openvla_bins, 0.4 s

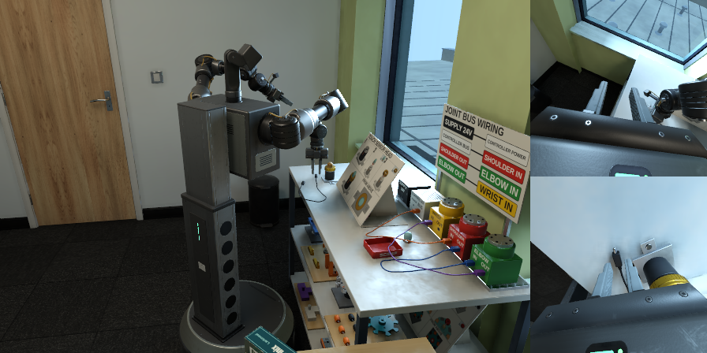R 262 -24 2080, 0 97 24, 99 2 -11, 23. L 123 -390 2144, 78 41 48, 35 34 -87, 40. Base. Camera 1601, -2 -93 -38

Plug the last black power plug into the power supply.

128 139 131 128 128 128 53 128 128 128 128 128 128 92 128 128 128
